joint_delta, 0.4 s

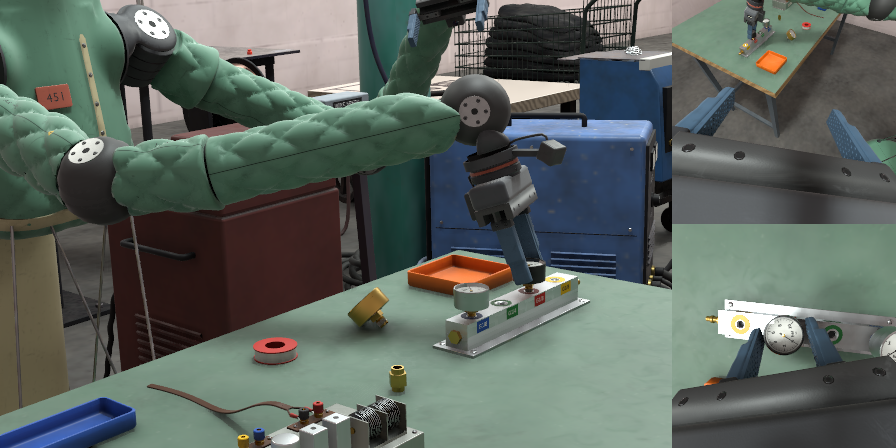R joints 76 15 -57 51 -126 84 18, 1112 -123 916, 32 5 -95, 18 -98 0, 50. L joints 42 47 -3 112 99 -87 144, 730 346 1168, 36 -79 -49, -93 -29 -21, 110. Torso joints 594. Camera 1709 -1352 1316, -57 79 -24, 82 58 -4

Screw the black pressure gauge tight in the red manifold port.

R504506515462622480107500
